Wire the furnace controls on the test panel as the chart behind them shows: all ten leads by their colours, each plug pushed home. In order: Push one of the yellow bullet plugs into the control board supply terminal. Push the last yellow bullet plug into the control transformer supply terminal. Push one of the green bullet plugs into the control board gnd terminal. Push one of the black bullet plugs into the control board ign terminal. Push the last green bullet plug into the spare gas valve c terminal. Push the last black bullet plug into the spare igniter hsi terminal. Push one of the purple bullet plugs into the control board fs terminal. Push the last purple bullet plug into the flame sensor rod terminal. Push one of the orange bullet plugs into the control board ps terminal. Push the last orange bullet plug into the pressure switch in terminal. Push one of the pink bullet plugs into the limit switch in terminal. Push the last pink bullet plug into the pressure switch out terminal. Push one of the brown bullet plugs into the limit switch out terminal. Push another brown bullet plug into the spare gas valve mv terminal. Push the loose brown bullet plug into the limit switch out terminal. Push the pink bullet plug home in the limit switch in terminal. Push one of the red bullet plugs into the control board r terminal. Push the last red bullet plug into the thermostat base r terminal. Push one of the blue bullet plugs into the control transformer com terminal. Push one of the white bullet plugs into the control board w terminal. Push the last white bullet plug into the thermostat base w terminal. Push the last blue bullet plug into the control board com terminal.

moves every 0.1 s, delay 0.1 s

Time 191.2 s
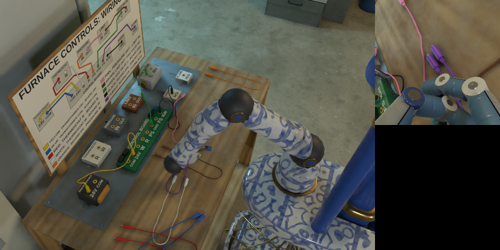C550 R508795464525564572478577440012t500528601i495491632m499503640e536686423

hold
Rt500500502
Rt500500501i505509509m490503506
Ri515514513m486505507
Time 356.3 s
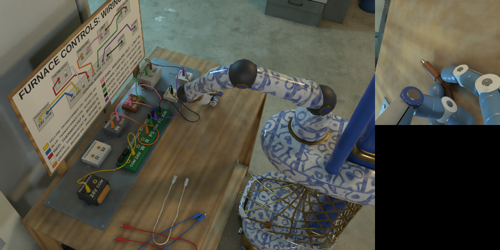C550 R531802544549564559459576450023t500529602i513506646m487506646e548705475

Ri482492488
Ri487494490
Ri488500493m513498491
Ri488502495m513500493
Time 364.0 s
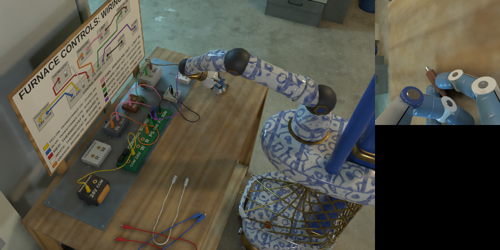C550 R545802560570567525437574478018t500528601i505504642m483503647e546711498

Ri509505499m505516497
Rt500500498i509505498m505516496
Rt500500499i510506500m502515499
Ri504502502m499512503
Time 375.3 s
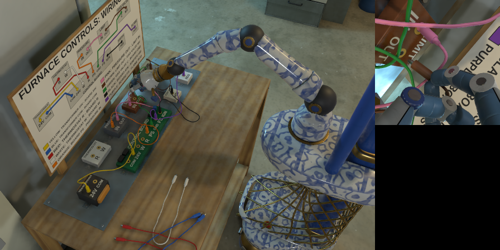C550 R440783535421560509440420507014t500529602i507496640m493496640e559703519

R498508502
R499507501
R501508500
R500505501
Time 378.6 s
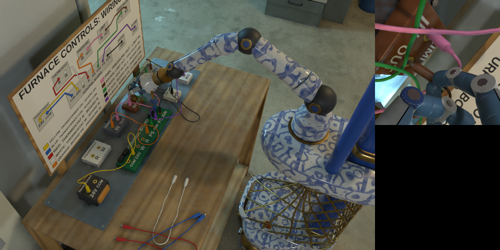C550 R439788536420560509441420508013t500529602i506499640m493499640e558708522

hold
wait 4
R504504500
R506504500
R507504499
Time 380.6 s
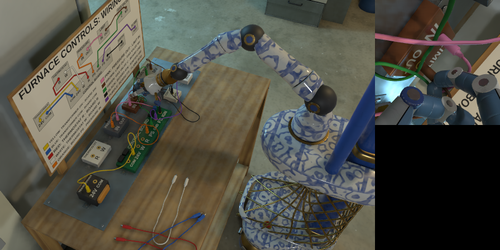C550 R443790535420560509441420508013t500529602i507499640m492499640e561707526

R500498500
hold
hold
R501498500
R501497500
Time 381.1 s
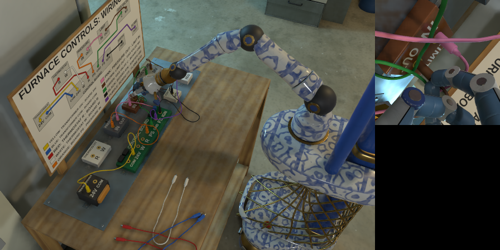C550 R442789535421560509440420508014t500529602i507497640m492497640e560707525

hold
R501497500
hold
hold
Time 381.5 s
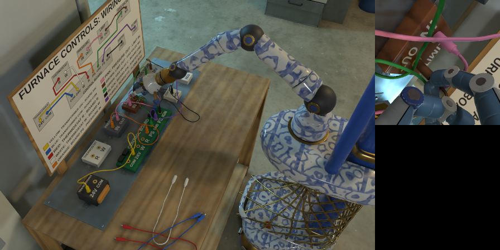C550 R442789535421560509440420508014t500529602i506496639m493496639e560706525

Ri506504503m495503502
Rt500500499i514508504m486508504
hold
Ri515509505m486509505
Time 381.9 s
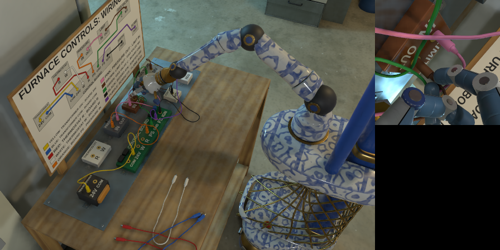C550 R443788535421560509440420508020t500528602i513500642m487499641e560706525

Ri502505504m498506504
Ri496503503m503504504
R500500501t500500501i493501501m506502502
Ri494500500m505501501
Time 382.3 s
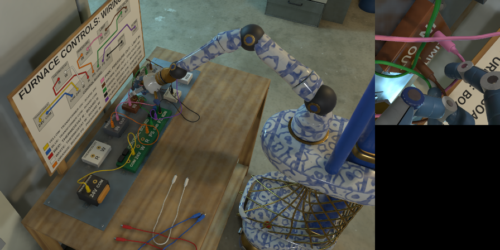C550 R443788535421560509440420508029t500529601i518507647m483506646e560706525

Rm503501500
Ri498501500
hold
hold
R502505500
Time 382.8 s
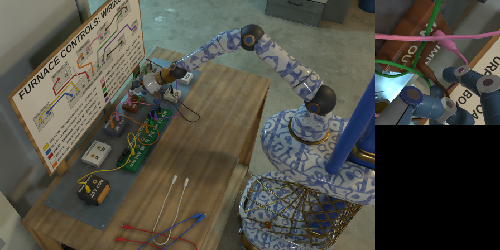C550 R443788536421560509440420508024t500529602i513508646m486507646e560706525

R504509500
R503507499
hold
hold
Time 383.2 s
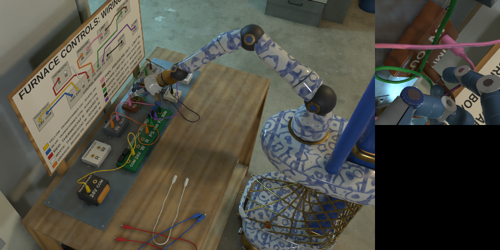C550 R444791535421560509440420508024t500528602i513508646m486507646e561708527

hold
Ri490494498m510495498
Ri482489488m519490488
Ri482489488m518490488
Ri482490487m518490487
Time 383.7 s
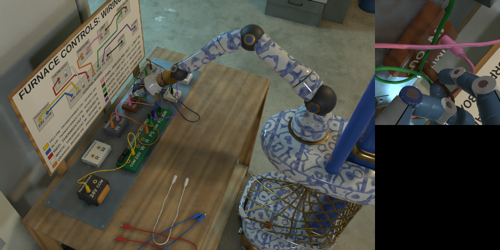C550 R444790535421560509440420508016t500529602i509503645m491503645e561708527

Ri480493486m520494486
Ri479496486m521496486
Ri480496487
Rm520496487
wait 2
R501504500
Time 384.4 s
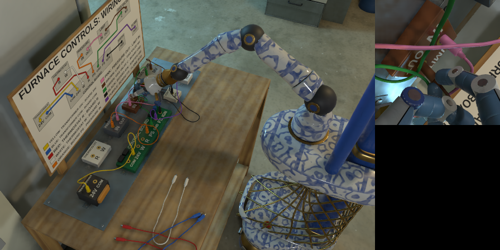C550 R443790535421560509440420508015t500529602i508501643m492501643e561708527

R501506500
R501509500
R501511500
R501512500
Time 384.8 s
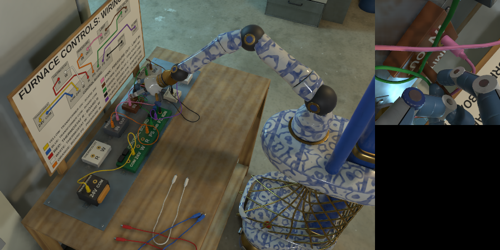C550 R444791535420560509441420508016t500528602i509504643m492504643e561708528

R500512500
R501511500e501508507
R503510499e502506507
R502509499e500504502
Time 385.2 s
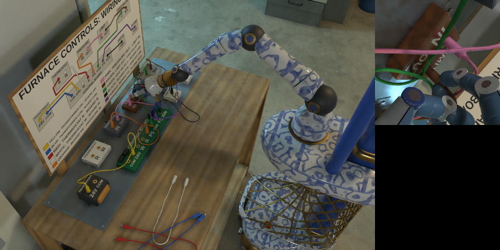C550 R444792535420559509441419508018t500529602i509508644m492508644e562710530

R499508500e499503499
R498504500e497500496
R498501500e497497494
R498499500e497496493
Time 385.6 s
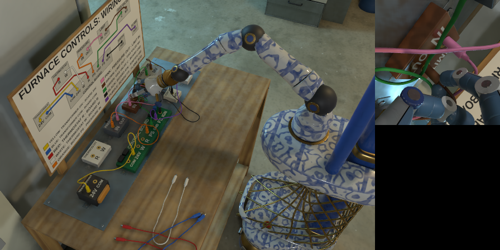C550 R444791535420560509441420508017t500528602i509506644m492506643e562710530

R499497500e498496495
Re499497497
R500499500
hold
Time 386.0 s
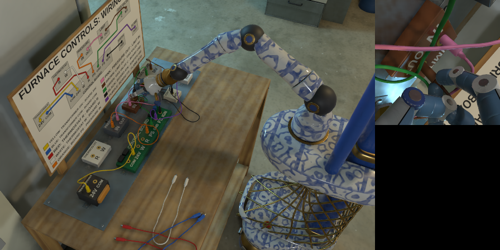C550 R443790535421560509440420508015t500529602i509502643m492502643e561708528

hold
Ri499502498m501502498
Ri510506500m490506500
Ri509505499m491505499
Ri509505498m491505498
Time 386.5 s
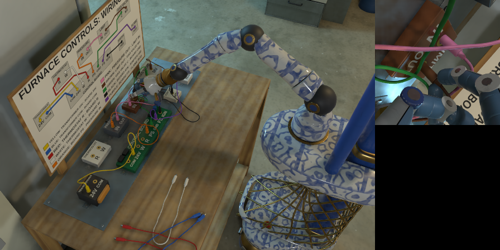C550 R443791535421560509440420508020t500529602i512504642m488504642e561708528

Ri504503502m495503502
Rt500500499i499501504m500502504
Ri494499503m505500503
Ri495500503m504500503
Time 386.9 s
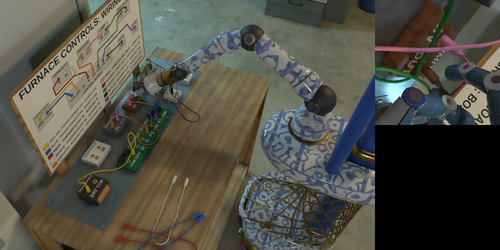C550 R443790535421560509440420508029t500529602i518508645m483508644e561708528

Rm502500502
hold
Rt500500501
hold
R501499500
R505494499
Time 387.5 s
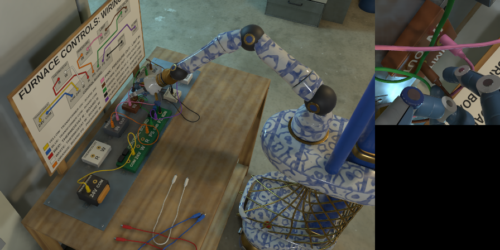C550 R443790535421560509440420508024t500529602i514508647m486507646e561708528

R510487497
R514480491499505499500
R514477487499511497500
R508481483499517495500
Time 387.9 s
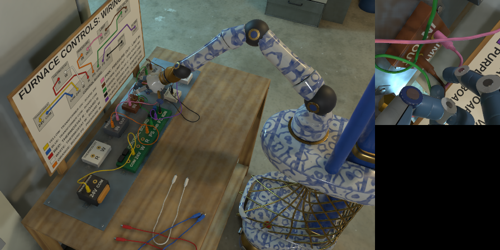C550 R448784533422561512440421511024t500529602i513508647m486507646e564702527

R500485482499522496500e482475429
R495487480499525497500e483490444
R491493478500528497500
R488502477500529496500
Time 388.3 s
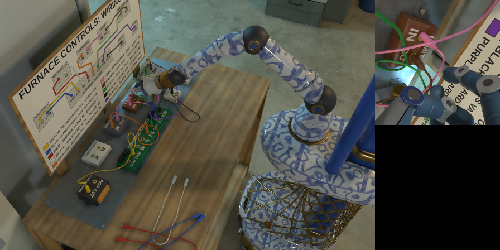C550 R448778526432565534443424532024t500529602i513508647m486507646e559692503

R485510483500526497500
R486515492501520499500
R490515499501511500500
R493511502501504500500
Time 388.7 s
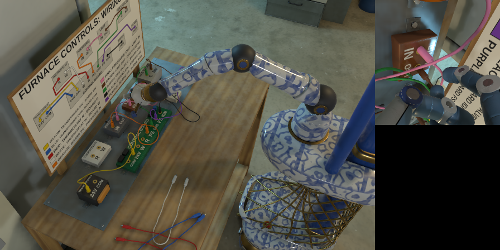C550 R443783521449567554454426549024t500529602i513508647m486507646e549704494

R497505503
hold
hold
hold
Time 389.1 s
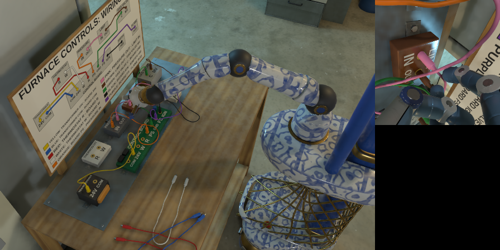C550 R441785522450567555455426549024t500529602i513508647m486507646e546709493

R496505503
R493511506
R495514505
R498512502
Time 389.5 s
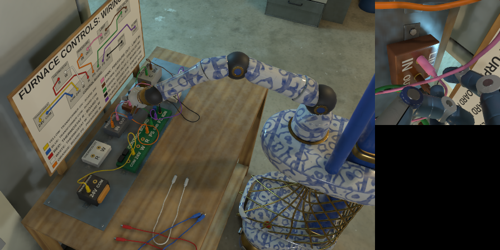C550 R440788524450567555455426550024t500528602i513508647m486507646e545712493

R500507500
hold
hold
hold
Ri483490490m518490489
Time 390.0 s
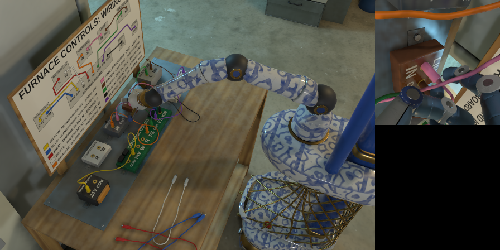C550 R439790524450567555455426549024t500529602i513508647m486507646e544714493

Ri482489488m519490488
Ri483490488m518490488
Ri482491486m519492487
Ri482493486m520495486
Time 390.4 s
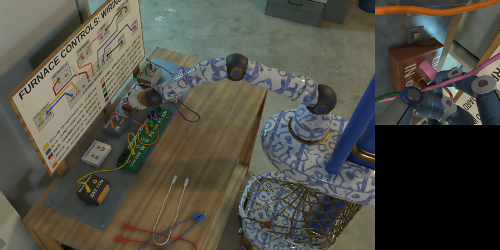C550 R439790524450567555455426549013t500529602i506502642m492501642e544714494

Ri481494486
Rt500500499i481495486
hold
hold
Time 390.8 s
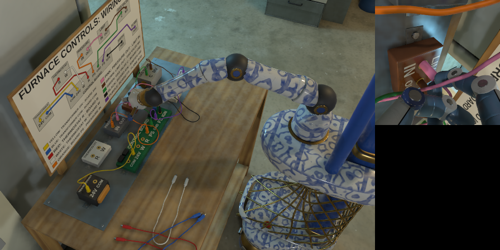C550 R439790524450567555455425549013t500529602i506501642m492501642e544714493

R500502497
R500502495
R500501493
R499500492
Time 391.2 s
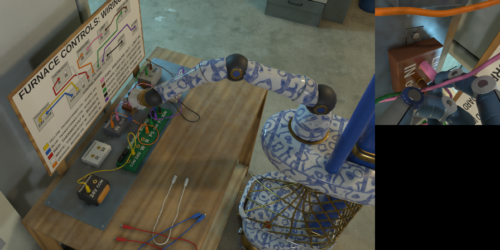C550 R439790524450567555455425549013t500529601i506502642m491501643e544714493

R499500491
R499499490
hold
hold
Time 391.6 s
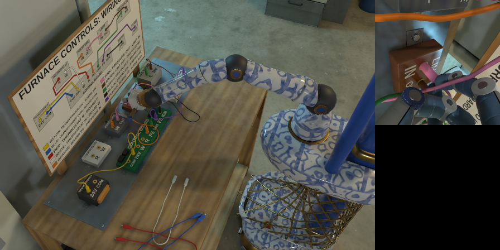C550 R439790523450567556455425549014t500528601i503504641m489502644e544714493

hold
hold
Ri516508509m492505500
Rm491505498
Rt500500501m491505498
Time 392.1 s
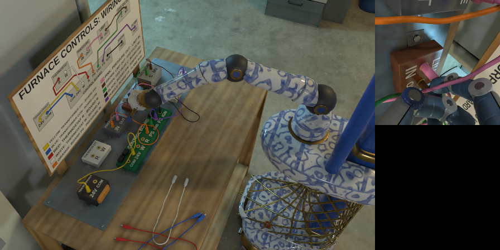C550 R439790523450567555455426549013t500529601i499500638m487504645e544714492

Rm492504498
Rm499501501
Rm504500503
Rm508499502
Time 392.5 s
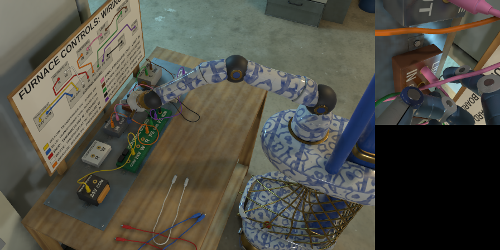C550 R439790521450567555455426549031t500529602i514508646m477509643e544714492

Rm507499502
Rm504500501
Rm504500501
Rm505501501
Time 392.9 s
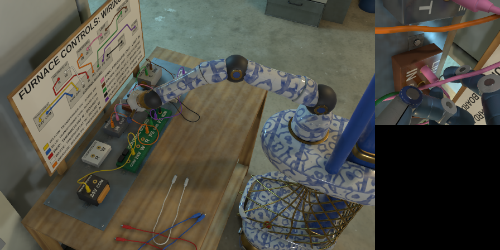C550 R439790521450567555455426549027t500529602i514508646m483508646e544714492

hold
Rm504500500
R500504504m504500499
R501509508m503499498
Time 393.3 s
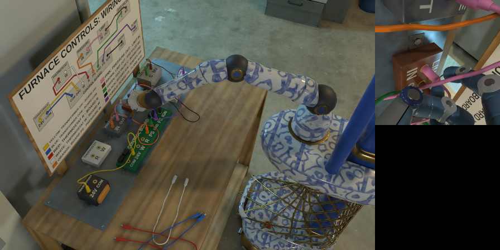C550 R439790521450567555455426549026t500529602i514508646m486509648e544714492

R501511508m501499497
R500512505m498499498
R500511502m493498499
Rm491496502
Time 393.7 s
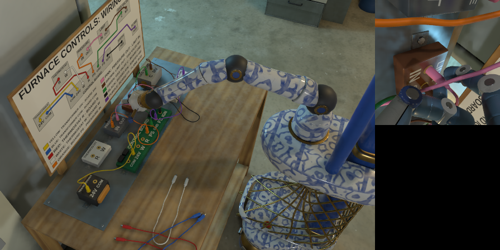C550 R440793524450567555455425549025t500529602i515508647m488510644e544716493

Rm492498503
Rm499501502
Ri499499500m502503501
Ri482490490m518495494
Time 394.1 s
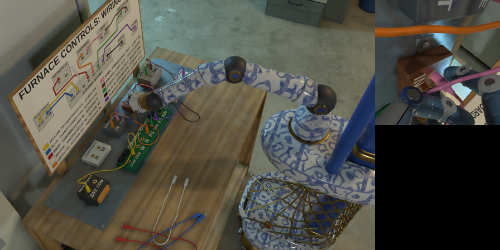C550 R439795524450567555455426549029t500529602i515508647m479506647e544716493

Ri481489488m520492489
Ri482490488m519491489
Ri482492487m520492488
Rm521495487
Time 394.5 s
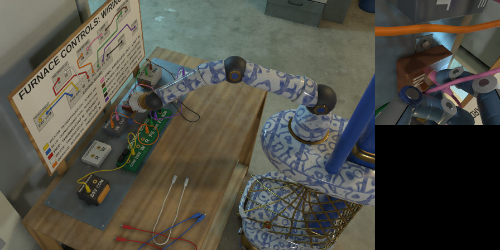C550 R439795524450567555455426549018t500529602i508502643m487504644e544716493

Ri481494487m522499487
Rm524501487
Rm523501487
Rt500500499i480494486m523500487
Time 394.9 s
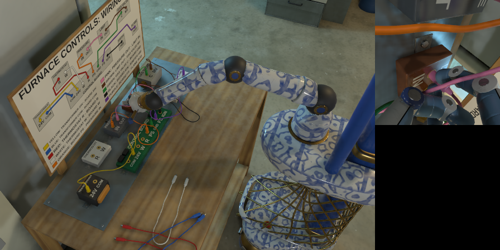C550 R439795524450567555455426549017t500528602i509501643m489502643e544716493

hold
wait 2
R500502500
R500504500
hold
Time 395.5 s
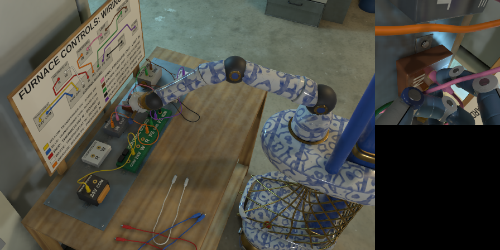C550 R439795524450567555455426549017t500529601i509502643m490503643e544717493

hold
R499501500
R499498500
R499497501
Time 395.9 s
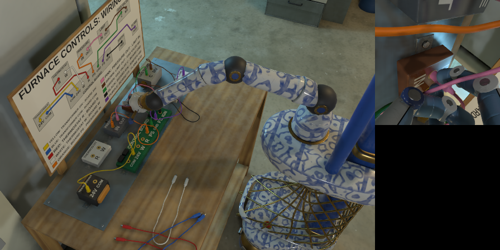C550 R439795524450567555455425549017t500528601i510502643m490504643e544717493

R499495501
hold
hold
hold
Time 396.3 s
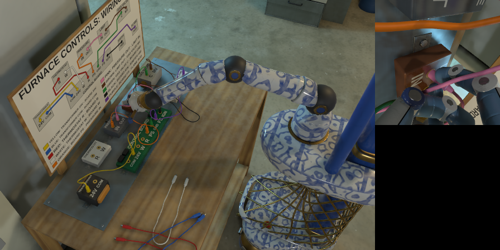C550 R439794524450567555455426550017t500529601i510499643m491503642e544716494

Rt500500501i497501497m501503498
Ri509506499m491505499
Rm491506499
Ri509506498m491506498
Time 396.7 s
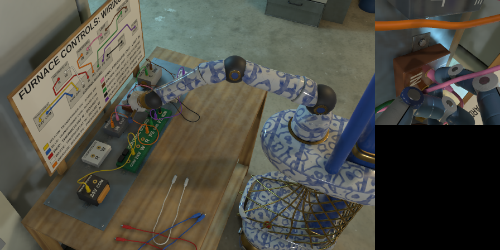C550 R439794524450567555455426549018t500529602i511500641m489503641e544716494

Ri504504502m496503502
Rt500500499i498502504m502501504
Ri493500503m507498503
R500500500i494500503m506498503
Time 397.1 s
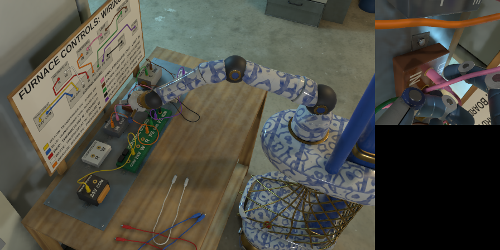C550 R439793524450567555455426549030t500529602i519506643m481509643e544716494

Ri497501502m503499502
hold
Rt500500501m500501502
hold
R500498500
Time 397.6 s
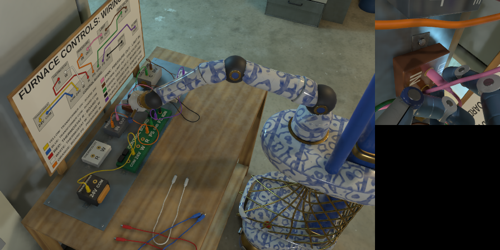C550 R439794524450567555455426549025t500529602i514508646m486508647e544716494

R502492498m501500499
R504485497
R506481494
R506480494
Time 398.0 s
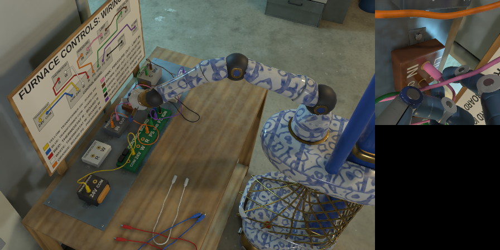C550 R440789523450567555455426549024t500529602i514508646m487508646e545713494

R504487495
hold
hold
hold
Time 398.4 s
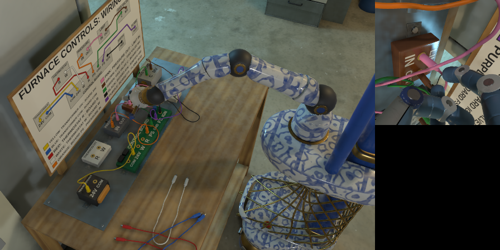C550 R441785522450567555455426549024t500529602i514508646m487508646e546709493

R496504504
R492510507
R493513507
R496512504
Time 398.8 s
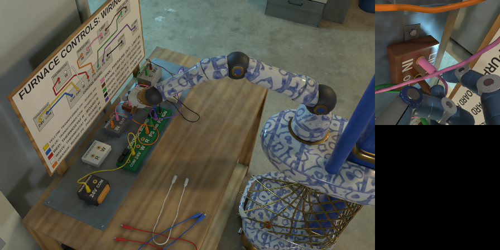C550 R439788523450567555455426550024t500529602i514508646m487508646e545712494

R498507502
Rm500500501
R500500500
hold
Ri490495498m508495499
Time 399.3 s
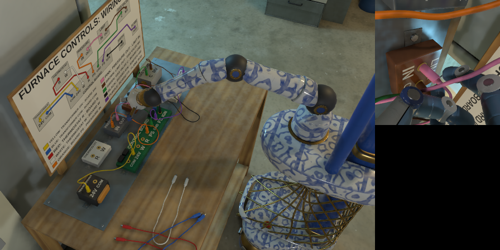C550 R439790524450567555455426549024t500529602i514508646m487508647e544715494

Ri481490488m518489488
Ri482490488m518489488
Ri482490487m518489487
Ri481494486m520493487
